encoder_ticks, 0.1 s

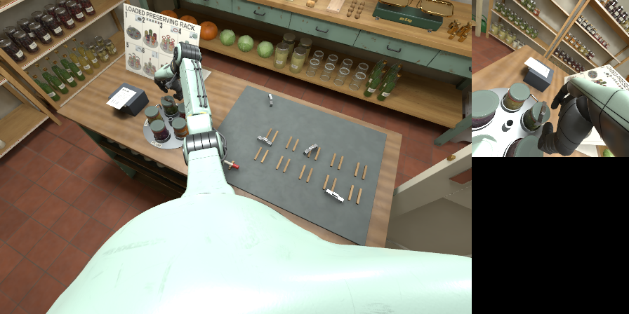R joints 4 47 57 26 -75 -43, 832 44 120, 2 1 -100, 78 62 3, 20, tips 23 29 128, 23 84 130, 8 52 85, -13 50 75. Torso joints 653. Head -17 60. Camera 94 -19 796, 48 -14 -87, -29 -96 0
2098,2587,2693,2342,1192,1555,20,23,29,128,23,84,130,8,52,85,-13,50,75,653,1859,2733

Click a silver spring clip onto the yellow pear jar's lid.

2120,2524,2817,2308,1155,1634,21,23,28,128,22,84,130,8,53,89,-13,49,79,653,1860,2733
